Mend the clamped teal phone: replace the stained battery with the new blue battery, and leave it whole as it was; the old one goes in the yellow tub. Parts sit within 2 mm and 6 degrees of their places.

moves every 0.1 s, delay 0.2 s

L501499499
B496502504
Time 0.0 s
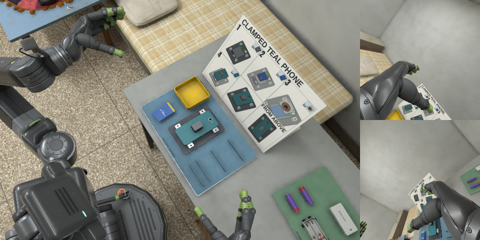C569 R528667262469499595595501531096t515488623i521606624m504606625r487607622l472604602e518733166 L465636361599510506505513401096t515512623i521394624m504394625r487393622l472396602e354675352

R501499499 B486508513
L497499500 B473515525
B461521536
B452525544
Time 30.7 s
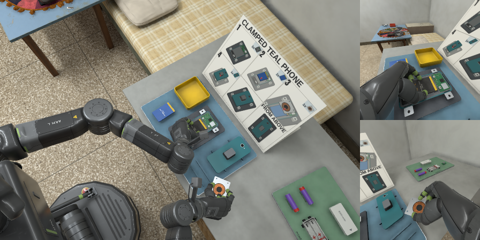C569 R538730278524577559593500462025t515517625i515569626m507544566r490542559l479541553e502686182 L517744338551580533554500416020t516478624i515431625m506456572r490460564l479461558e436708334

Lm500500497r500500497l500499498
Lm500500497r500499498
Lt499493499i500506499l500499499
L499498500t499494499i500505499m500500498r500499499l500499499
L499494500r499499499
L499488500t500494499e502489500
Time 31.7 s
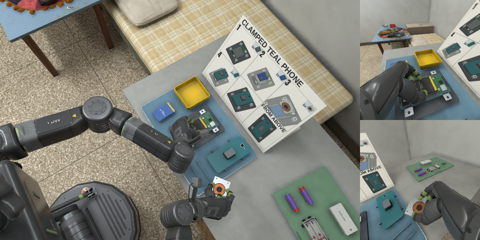C569 R538730278524577559593500462025t515517625i515569626m507544566r490542559l479541553e502686182 L517740338551580533554501416020t515478624i515430625m506456566r490459559l478459554e436703334

L497497554495503507500e489488521
L497499554495504508500
L497499552496504508500
L497500548496504507500t501492499i501507499m500500499
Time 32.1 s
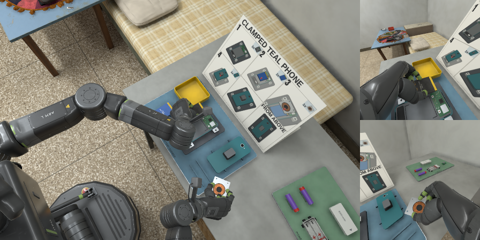C569 R538730278524577559593500462025t515517625i515569626m507544566r490542559l479541553e502686182 L516735354544586526550501414020t515478624i515430625m506456567r490459559l478459554e433696342

L498500537497503505500t501491499i501508499m500499498r500499499l500500499
L498499526498502503500t501490498i501509498r500499498l500499498
L498499512t501489498i501511498m500499498
L498498504500500500500t500490498i501509498m500500498r500499498
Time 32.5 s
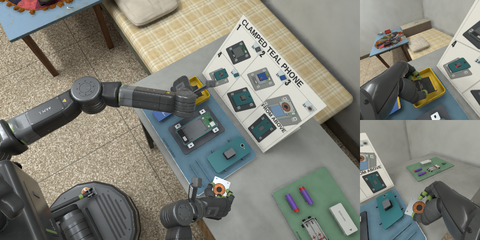C569 R538730278524577559593500462025t515517625i515569626m507544566r490542559l479541553e502686181 L515735374536591519546500411019t515477624i515430625m507456566r490459559l478459553e430694346

Lt500494499i501506499
Lt500495499i501505499m500500501r500500501l501501501
Lm500500502
hold
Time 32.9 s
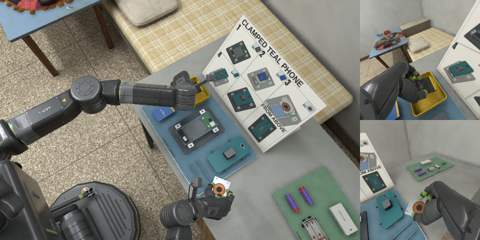C569 R538730278524577559593500462025t515517625i515569626m507544566r490542559l479541553e502686181 L515735377535592518545500411019t515477625i515430626m507455564r490457557l478458552e430694346

L499503500m500501502r500500501l500500501
L499512499
L499519499
L498522500
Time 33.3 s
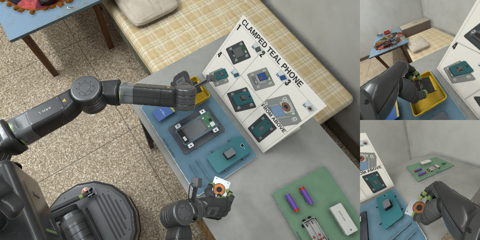C569 R538730278524577559593500462025t515517625i515569626m507544566r490542559l479541553e502686181 L515736377535592518545500411019t515477624i515430626m506456566r490458558l479459553e430694346

L498520501
L498515501
L499508500
hold
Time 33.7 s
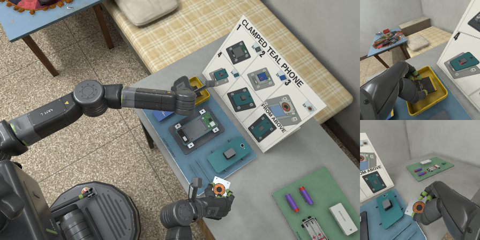C569 R538730278524577559593500462025t515517625i515569626m507544566r490542559l479541553e502686181 L515745377535592518545500411019t515477624i515430626m507456567r490458559l478459553e430699345

hold
L498498500
Lt500498499i500502499m500500502r500501502l500500501
L498497500t500503500i500496500m500500505r500501504
Lt500508500i499491500m500500506r500500504l501503504
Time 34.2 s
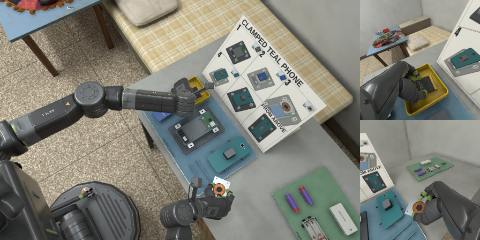C569 R538730278524577559593500462025t515517625i515569626m507544566r490542559l479541553e502686181 L515747377535592518545500411019t515477624i515430626m507456567r490458559l478459553e431700345

Lt500508500i500491500m500500506r500500504l501502504
Lr500500502
Li500498500r500500502l500500502
L499498500r500501501
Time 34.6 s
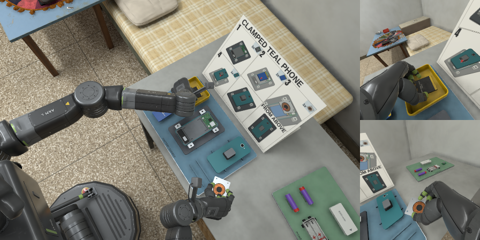C569 R538730278524577559593500462025t515517625i515569626m507544566r490542559l479541553e502686181 L515747377535592518545500411030t515484624i515422625m507457574r490459564l479461557e430700345

L499489500r500501501l500500501e502491498
L497479499r500501501
L488472493501498498500
L477473486502497496500
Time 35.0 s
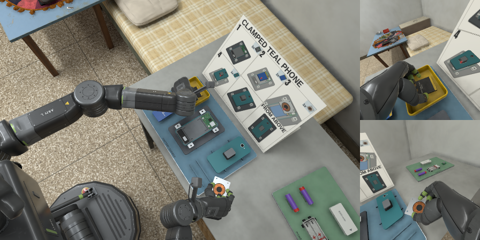C569 R538730278524577559593500462025t515517625i515569626m507544566r490542559l479541553e502686181 L515744377535592518545500411032t515485624i515421625m507456575r490460565l479461559e431699345

L466483478504495493500
L457495471505494491500e475507528
L453503467506493491500e477511523
L454505468506493491500e482510516
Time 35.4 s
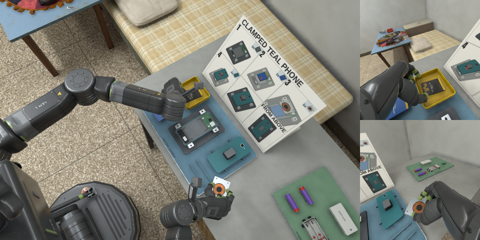C569 R538730278524577559593500462025t515517625i515569626m507544566r490542559l479541553e502686181 L505735370541588524550501413032t515486624i515421625m507456575r490460566l479461559e424696354

L462514473504494492500e488505510
L471522481503496494500e494501505
L484523490501497498500e498507501
L493518496e500512498
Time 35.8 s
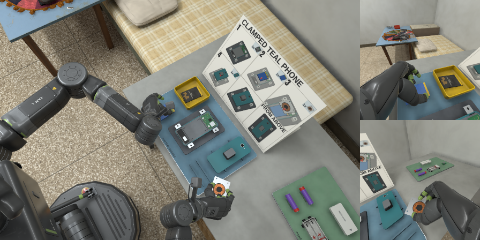C569 R538729278524577559593500462025t515517625i515569626m507544566r490542559l479541553e502686181 L488739358550580534557500418032t515486624i515421625m507456575r490460566l479461559e415699362

L498509499
L499502500500500500500
L499499500
hold
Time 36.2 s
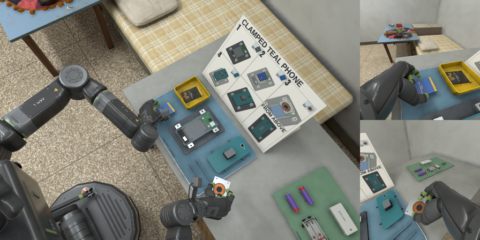C569 R538730278524577559593500462025t515517625i515569626m507544566r490542559l479541553e502686181 L486746356549579536559500419032t515486624i515421625m507456575r490460566l479461559e415702362

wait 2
L499500500t500495500i500505500
L498501500
L498501500t500495500i500505500
Lt500496500i500505500
Lt500496500i500505500
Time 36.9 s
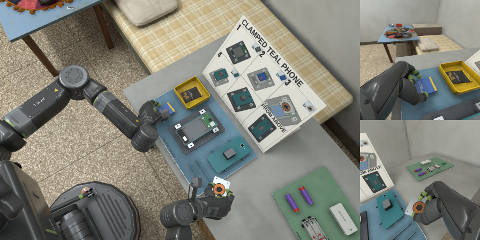C569 R538730278524577559593500462025t515517625i515569626m507544566r490542559l479541553e502686181 L486746356549579536559500419026t515482624i515425625m507456575r490460566l479461559e415702362

Li500505500
Lt500496500i500505500
Lt500501500i500505500
Li500506500
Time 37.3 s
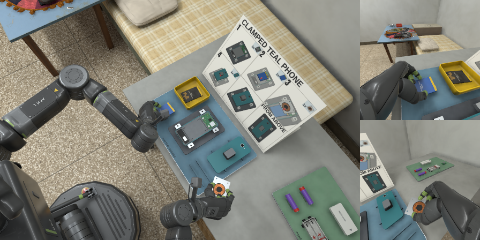C569 R538730278524577559593500462025t515517625i515569626m507544566r490542559l479541553e502686181 L486746356550579536558500419020t515479624i515430626m507456575r490460566l479461559e414702362

Lt500497499i500504499m500500499
Lt500492499i501507498m500500498r500500498l500499499
Lt501486498i502511497m500500497r500500497l501500497
Lt500488498i501510497m500500497l501499497
Lt500492499i500506499m500500497r500500497
Lt500494499i500505499m500500497r500500497l500500498
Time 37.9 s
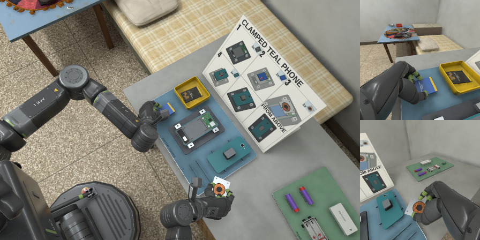C569 R538730278524577559593500462025t515517625i515569626m507544566r490542559l479541553e502686181 L486746356549579536559500419020t515479624i515432626m507456573r490460564l479461558e414702362

L499500500m500500497l500500498
Lm500500497r500499498l500499498
hold
Lt500493499i501507498m500500498r500499499
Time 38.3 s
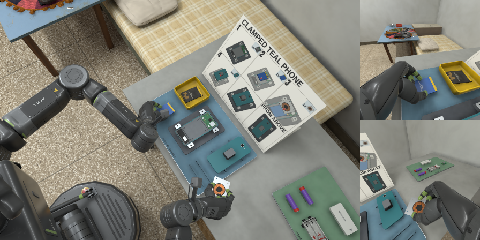C569 R538730278524577559593500462025t515517625i515569626m507544566r490542559l479541553e502686181 L486746356550579536558500419020t515479625i515432626m507456569r490460561l479460555e414702362

Lt500491499i501508498r500499498l500500499
L500497500t500490498i501510497m500499498l500499498
L500492500t500488498m500499498r500499498
L503483498t500490498m500499497r499499498e504486499
L508475494t500493499i501506499m500500499e509477495
L519476486500501500500t501494499m500500501r499500500l500501501e518479485
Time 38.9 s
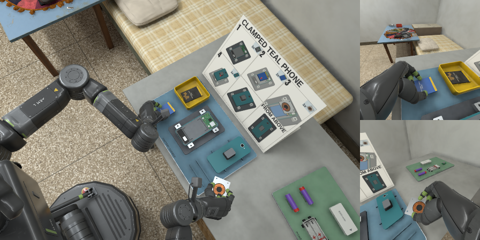C569 R538730278524577559593500462025t515517625i515569626m507544566r490542559l479541553e502686181 L486745356549579536558500419020t515479625i515432625m507455565r490458558l478458552e415702362

L533487478500502500500r500500501e528489473
L542497474500502500500m500501502r500500502e533497465
L544500473500502500500l501500501e532501460
L542500474500503499500t500492498i501507498e529501459
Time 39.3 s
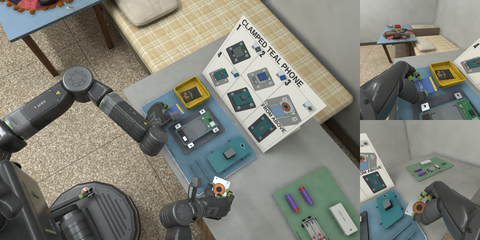C569 R537730278524577559593500462025t515517625i515569626m507544566r490542559l479541553e502686181 L497738349550579535557500418020t515479625i515432626m507455565r490458558l478459553e422694356

L537502476501503499500t500491498i501509498m500499499r500500499l500500499e525502460
L527507482t500490498i501510498m500499498r500500498l500499499
L514510491t501488498i501511497r500499497l500499498
L503510498t501487498i502512497m500500498
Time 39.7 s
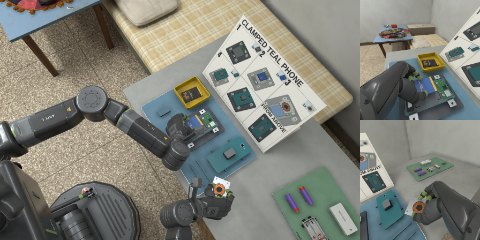C569 R538730278524577559593500462025t515517625i515569626m507544566r490542559l479541553e502686181 L514739338551579534554501416020t515479624i515432625m507456565r490458559l478459553e435695339

Lt501489498i502510497
L498500501t501493499i501507499
Lt500494499i500505499m500500501r500501501l501501501
Lt501494499m500500502r500501502l501501502
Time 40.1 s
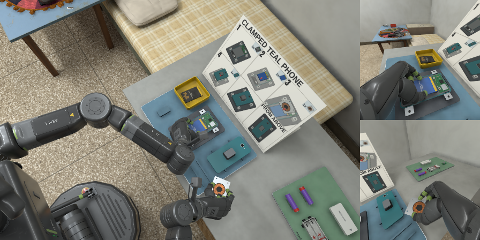C569 R538730278524577559593500462025t515517625i515569626m507544566r490542559l479541553e502686182 L517742337551579534554501416020t515479625i516432625m507455563r490457556l478458551e437697334

Lm500500503
L499501501499500498500r500500502
L499502501
L498503501500499499500
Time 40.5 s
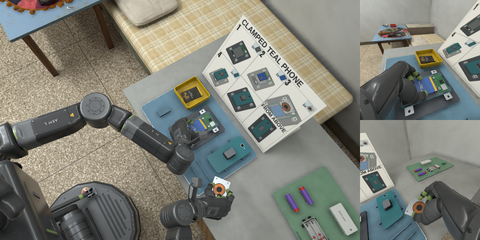C569 R538730278524577559593500462025t515517625i515569626m507544566r490542559l479541553e502686181 L517742337552579534554501416020t515479625i515432626m507456565r490458558l479459553e437697334

L498503501
L499503500
L499502500
Lt500494499i501506499l500500501
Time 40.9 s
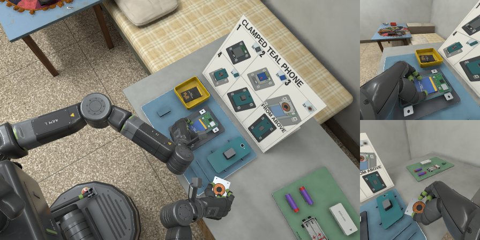C569 R538730278524577559593500462025t515517625i515569626m507544566r490542559l479541553e502686181 L517744338552578534555499416020t515479625i515432626m507455566r490458559l479459553e437698335

Lt500493499i501508498
Lt500491499i501509498m500500499r500500499l500500499
Lt500490498i501510497m500500498r500499498l500499498
L499500500t500492498i501508498m500500499r500500498l500500499
L499499500t500498499i500501499m500501503r500500502l500500502
Lt500505500i500493500m499500506r500502506l501502506
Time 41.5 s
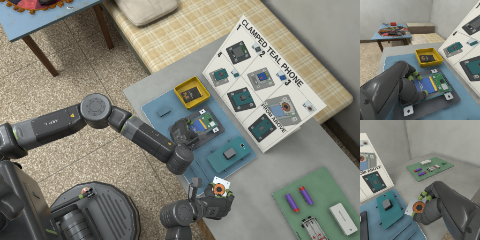C569 R538730278524577559593500462025t515517625i515569626m507544566r490542559l479541553e502686182 L517744338553578534555499416020t516478625i515431625m507455565r490457558l478459552e437699334

Lt500507500i500490500m499500506r500501504l500501504
Lt499509500i499489500m500500506
Lt499506500r500500502l500500502
Lt500502500i500498500
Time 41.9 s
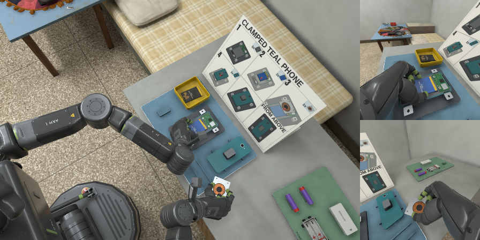C569 R538730278524577559593500462025t515517625i515569626m507544566r490542559l479541553e502686182 L517744337552578534555499416028t516483624i515424625m506456571r490459563l478460557e437699334

Lm500500501
Lt500499500r500500502
L499498501l501500501
Lr500501501
L498498501
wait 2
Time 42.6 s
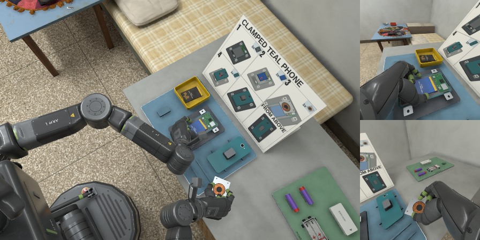C569 R538730278524577559593500462025t515517625i515569626m507544566r490542559l479541553e502686181 L517744338552578534555499416033t515486624i515420625m506456574r490459566l479461560e437699334

L498489501
R498499502 L495480504500502500500
R495499512500503500500 L484478516500507499500
R492501524500507500500 L471483529500511499500
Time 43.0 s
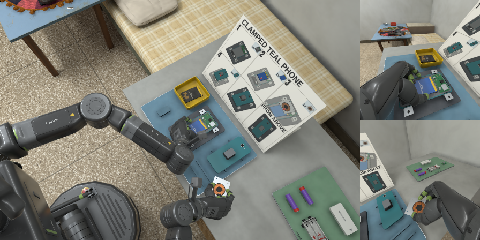C569 R538730278524577559593500462025t515517625i515569626m507544566r490542559l479541553e502686181 L517743338552578534555500416033t515486624i515420625m506456574r490460566l479461560e437698335

R489502540500511499500 L462487539500514499500
R487504550500514499500 L459491540500516500500
R485505553500515500500l500500501 L458492539500516500500e443492551
R485504553500515500500 L459492539500516500500e438491545
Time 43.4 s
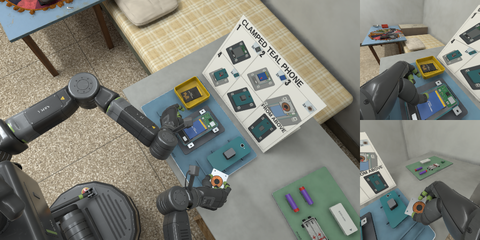C569 R535730288529577557589500454025t515517625i515569626m507544566r490542559l479541553e505686195 L507735348558577526542499409033t515486624i515420625m506456574r490460566l479461560e424694354

R485504553500516499500 L458492538500516500500e434493538
R485505554500516499500e477500578 L459492538500516499500e429495532
R485504554501515499500e469497575 L461493537500515499500e429497524
R486503553501515499500t500509499i501492498e462505572 L463494535500514500500e432499515
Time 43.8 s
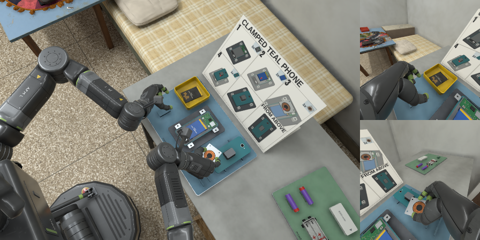C569 R530733310541577548576500435025t515517625i515569626m507544566r490542559l478541554e503688228 L489733364562577512519499402033t515486624i515420625m506456574r490460566l479461560e398691374

R487507547500513499500t500510499i501491498m500500499r500500499l501500499e458517563 L472494526501511500500e449499508
R489512540500511500500t501512498i502489497m500500498r500500498l501500498 L482495517501507499500
R494515525501507500500t501513498i502488497m500501498r500501497 L492497507500504500500
R498515510501504499500t501514498i502487497m500501498l500501498
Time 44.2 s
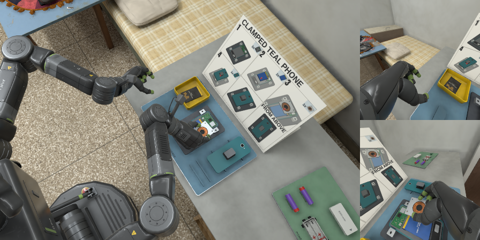C569 R524736333552577538560499420025t515517625i515569625m507544566r490542559l478541554e487691258 L474730378564577499499500400033t515486624i515420625m506456574r490460566l479461560e370690381

R501510500t501512498i501488497 L500498498
R501503499t501508499i501492499
Rt501507499i501493499m500499501r500500501l500499501
Ri501493499m500499502r500499501
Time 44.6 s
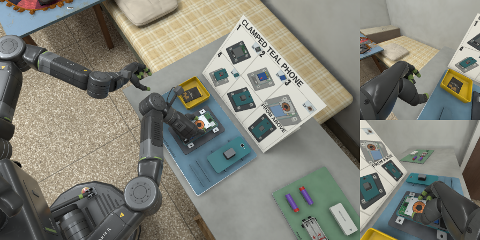C569 R523742340555576534554499416026t515517625i515569625m507545564r490543557l478542551e478696268 L472730380564577497495500400033t515486624i515420625m506456574r490460566l479461560e366690381

Rt500507499r500499502l501499502
Rm500500502
R500499497
R500499496 L501499498
